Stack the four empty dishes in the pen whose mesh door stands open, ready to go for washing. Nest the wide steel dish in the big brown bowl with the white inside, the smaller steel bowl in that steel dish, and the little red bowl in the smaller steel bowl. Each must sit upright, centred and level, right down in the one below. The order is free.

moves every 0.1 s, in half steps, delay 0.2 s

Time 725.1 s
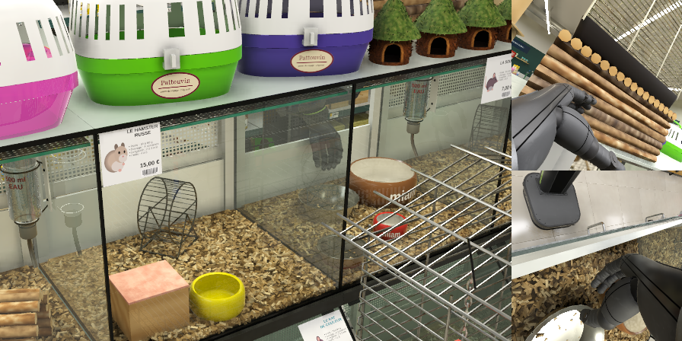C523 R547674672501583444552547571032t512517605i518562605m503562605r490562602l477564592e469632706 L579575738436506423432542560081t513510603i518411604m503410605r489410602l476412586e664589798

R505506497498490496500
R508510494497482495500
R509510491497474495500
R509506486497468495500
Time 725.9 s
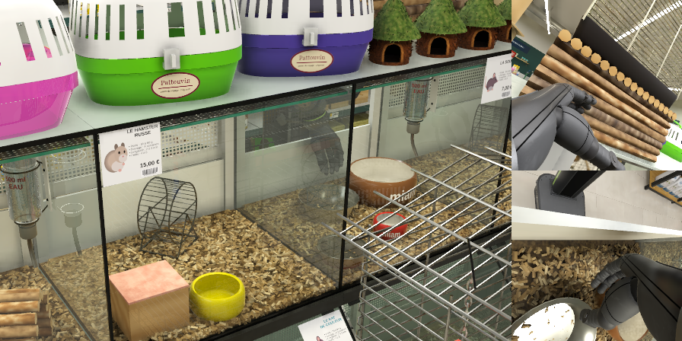C523 R550676669519582446533546582032t512517605i518562605m503562605r490562602l477564592e471634705 L579575738436506423432542560081t513510603i518411604m503410605r489410602l476412586e664589798

R501492493503470505500e518482488 Le502508499
R500492496503478505500e516480491
R499494498502484504500e512480493
hold
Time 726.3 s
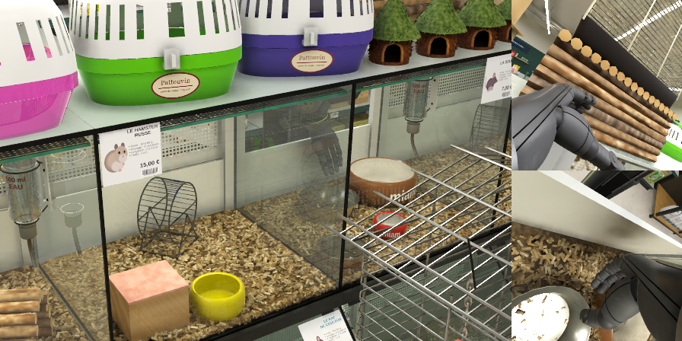C523 R550675667527584452516545588032t512517605i518562605m503562605r490562602l477564592e474631703 L579575738436506423432542560081t513510603i518411604m503410605r489410602l476412586e664590798

hold
hold
hold
R504512498
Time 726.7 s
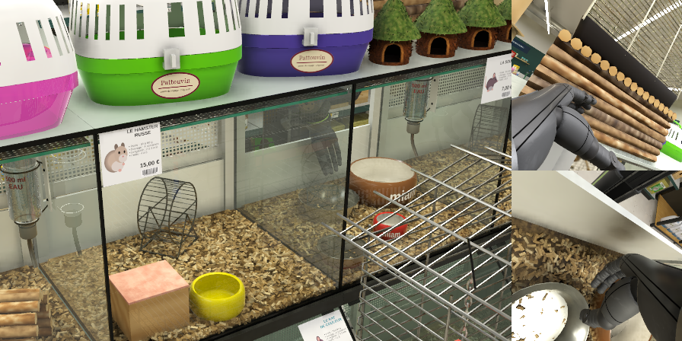C523 R550675667528584453512545588032t512517605i518562605m503562605r490562602l477564592e474629702 L579575738436506423432542560081t513510603i518411604m503410605r489410602l476412586e664590798

R505526493e507496496
R507536492
R507538492
R505536493
R504532495t500503500i500498500m500497500r500497500l500498500
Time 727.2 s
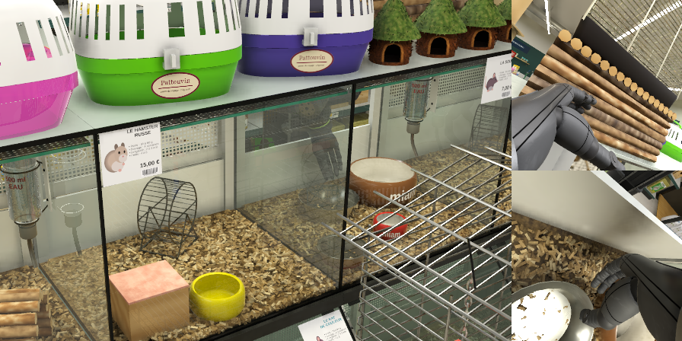C523 R551680665528584454512545589032t512517605i518562605m503562605r490562602l477564592e476629701 L579575738436506423432542560081t513510603i518411604m503410605r489410602l476412586e664590798

R504522498t500505500i500496500m500495500r500495500l500496500
R503512501t500505500i500496500m500495500r500495500
Rt500505500i500496500m500495500r500495500l500496500
Rt500504500i500496500m500495500r500495500l500495500
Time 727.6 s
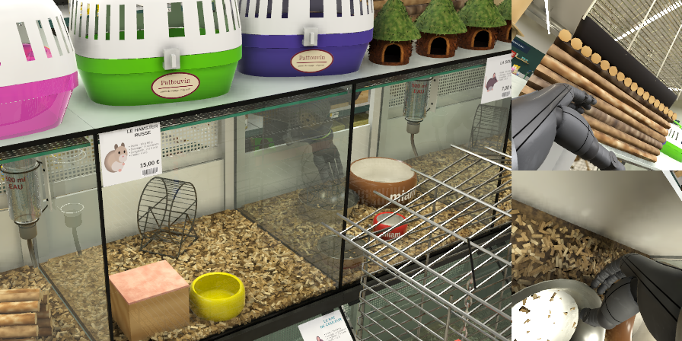C523 R552685664528584454512545589026t512520605i518559605m503558605r490559602l477561592e477630701 L579575738436506423432542560081t513510603i518411604m503410605r489410602l476412586e664590798

Rt500504500i500496500m500495500r500495500l500495500
Rt500504500i500496500m500495500r500494500l500495500
Rt500504500i500496500m500495500r500494500l500494500
Rt500505500i500496500m500495500r500494500l500494500
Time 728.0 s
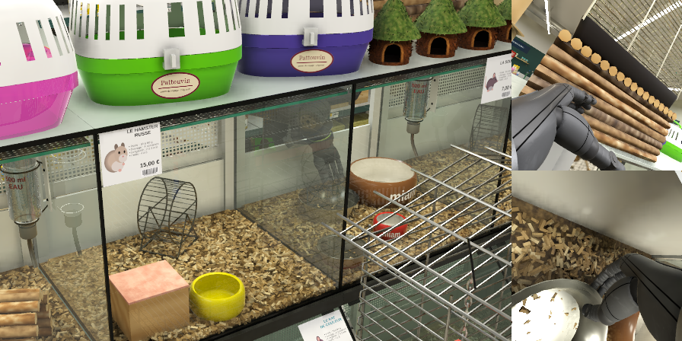C523 R552685664528584453512545588016t512525605i518555605m503552605r490553602l477556592e477631701 L579575738436506423432542560081t513510603i518411604m503410605r489410602l476412586e664590798

Rt500505500i500496500m500495500r500494500l500494500
Rt500505500i500496500m500494500r500494500l500494500
Rt500500499i500495500m500495500l500494500
Rt500499500i500495500r500499499
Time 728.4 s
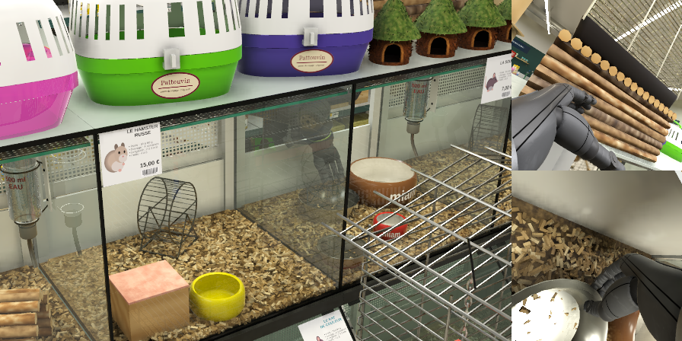C523 R552685664528584453512545588006t512530605i518550605m503546606r489546603l477549592e477631701 L579575738436506423432542560081t513510603i518411604m503410605r489410602l476412586e664590798

Ri500495500m500499499
Rt500502499m500499499r500499499l500498500
Rt502516494i499494497m500495497l500497500
R501496502t503528488i499489494m501491496r501497499
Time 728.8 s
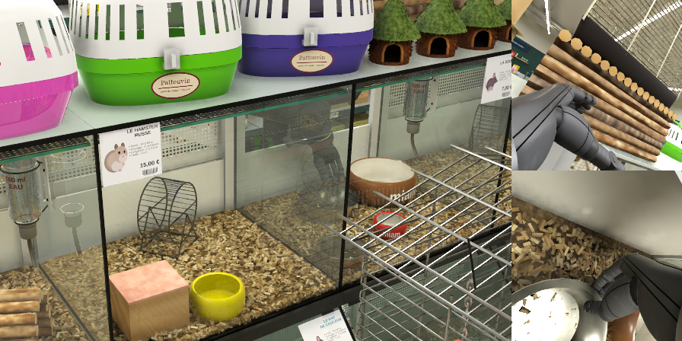C523 R552685664528584453512545588003t512528605i518544605m503543606r489545602l477543592e477631701 L579575738436506423432542560081t513510603i518411604m503410605r489410602l476412586e664590798

R499480503t505534481i499485491m501489494r501495498
R500458504496498497500t504531482r501494497
R508430511492496493500i499482490m500488493l500499500
R521410523488492486500t502529483r500498499
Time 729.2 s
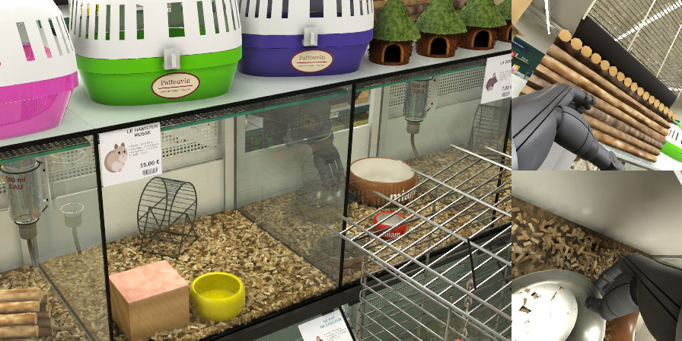C523 R552684663528584453512545588000t514534603i517544605m505543605r490542602l477541592e477630701 L579575738436506423432542560081t513510603i518411604m503410605r489410602l476412586e664590798

R542406541486486482500t501528484i499480489m500489494
R562414560487480484500m500490495
R580434577496476493500e540460481
R588452589505474504500e560444472
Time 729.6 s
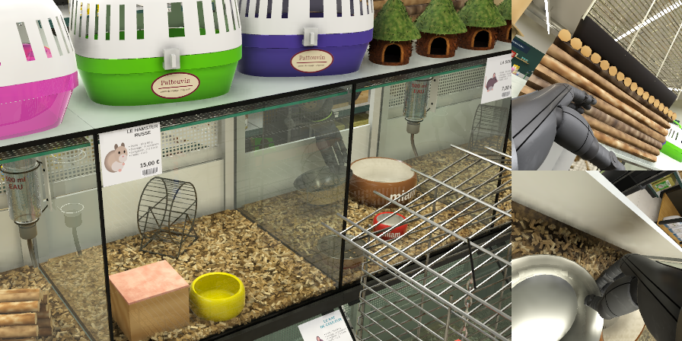C523 R556669668537578450511550586000t515534603i517545605m503541605r490539600l477540592e475627702 L579575738436506423432542560081t513510603i518411604m503410605r489410602l476412586e664590798

R590468597515476515500e583424469
R585478600519478522500e601416473
R572484593522480524500t499529484e600416483
R557486581520482525500e596426492
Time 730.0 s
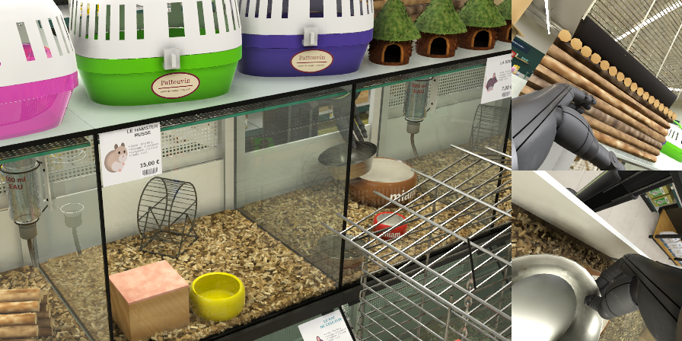C523 R572661683542581458496547588000t515534603i517545605m504541605r490539600l477540592e488616697 L580575738436506423432542560081t513510603i518411604m503410605r489410602l476412586e664590798

R539490561518486520500e578444497
R524492544513490516500e557462501
R511496526
hold
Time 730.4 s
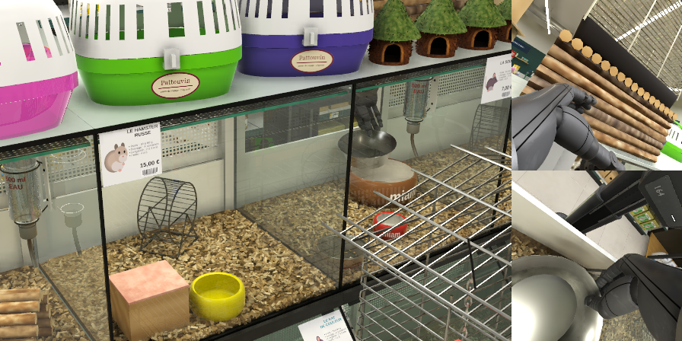C523 R581660696533590472481535592000t515534604i517545605m504541605r490539600l477540592e502605696 L580575738436506423432542560081t513510603i518411604m503410605r489410602l476412586e664590798

hold
hold
hold
R507510492500498500500t498529484m500490494e512498498
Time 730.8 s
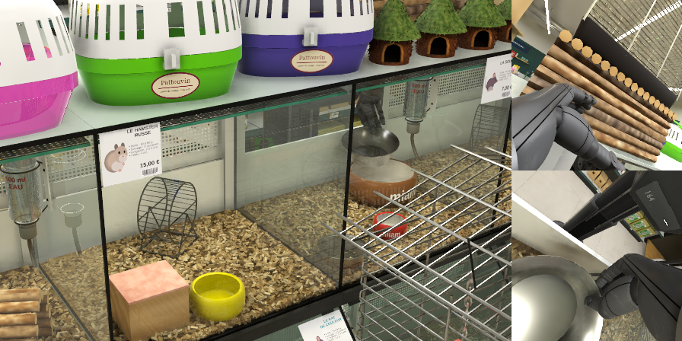C523 R582660698531592475479532592000t515534604i517545605m504541605r490539600l477540592e503604696 L580575738436506423432542560081t513510603i518411604m503410605r489410602l476412586e664590798

R512526480501494497500e520498496
R517550468502486492500e524514489
R518564465503480489500
R515566469503480489500
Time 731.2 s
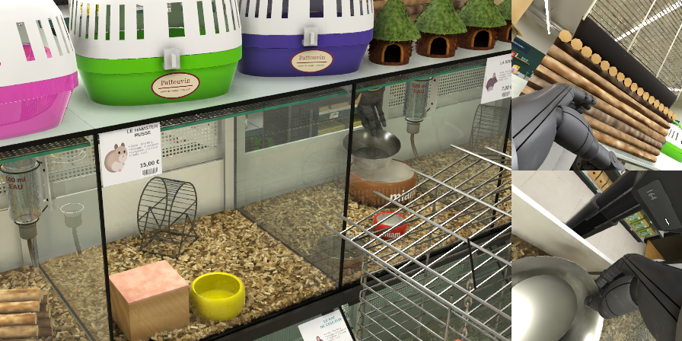C523 R583662696532592476477532592000t514534604i517545605m504541605r490540600l477540592e506604695 L580575738436506423432542560081t513510603i518411604m503410605r489410602l476412586e664590798

R510558476501486493500
R505544484500492496500
R501532488t498523489i499485493m501492495r500499500
R500516496t499508497i500495498m500497498
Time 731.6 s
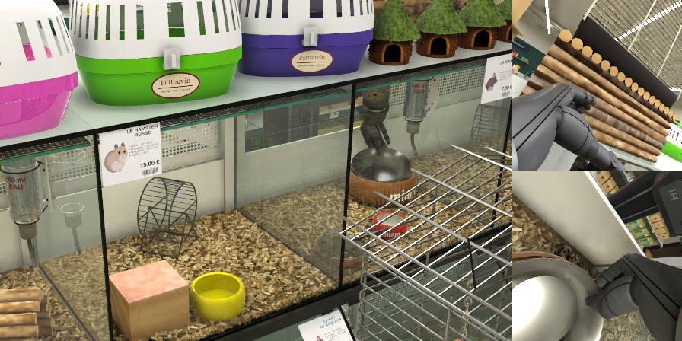C523 R586674690540590482470531590000t514534604i517544605m504541605r490540600l477540592e509610693 L580575738436506423432542560081t513510603i518411604m503410605r489410602l476412586e664590798

R500502500t500499500i500501500m499500500r500501500l500501500
R500492504i500502500m498501500r500502500l500502500
R499486507t499499500i500502500m500502500r500503500l500503500
R500482509t499499500i500502500m500503500r500503500l500503500
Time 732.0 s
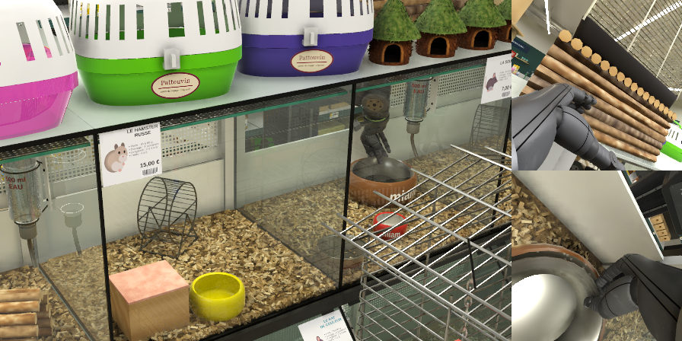C523 R586677689540590483469531590000t515531604i518546605m504542605r490540600l477540592e509611693 L580575738436506423432542560081t513510603i518411604m503410605r489410602l476412586e664590798

R500480509t499495500i500506500m500507500r500508501l500505500
R500482509t499488500i500511500m500513500r500513501l499516500
R499486507t499486500i500514500m500518499r500516501l500519500
Rt499490500m500515499r500512501
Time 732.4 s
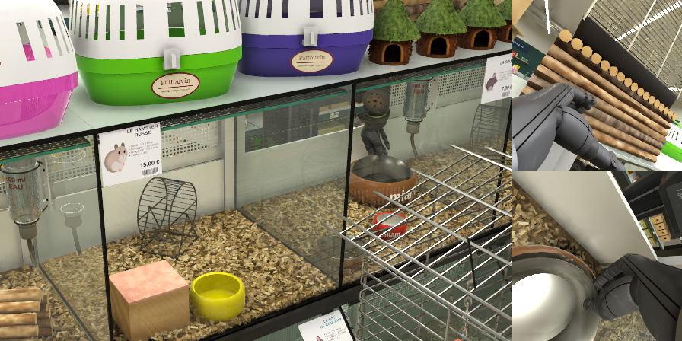C523 R587674690540590482469532590008t514528604i517550605m504547606r490546601l477545592e509610693 L580575738436506423432542560081t513510603i518411604m503410605r489410602l476412586e664590798

Rm500508500r500509501l501508499
Rm500501500l500504500
Rl500502500
hold
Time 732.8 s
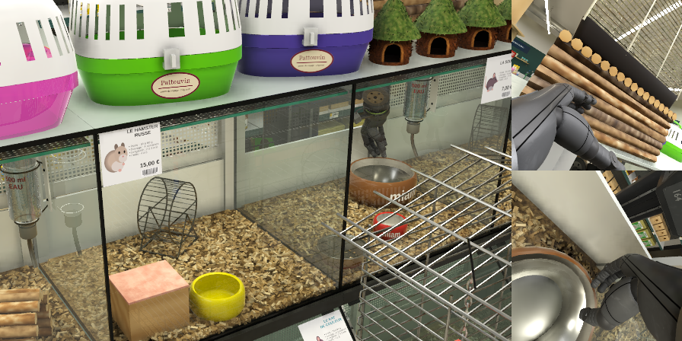C523 R587673690540590482469532590033t513517604i518562605m504563605r490561602l477563592e508610693 L580575738436506423432542560081t513510603i518411604m503410605r489410602l476412586e664590798

R498498501
R494496489501504497500
R491492475504510495500t500503500i500498500m500498500r500498500l500498500
R487490464506518490500t500504500i500499500m500499500
R485490460509526486500t501514497i500494499m500497499
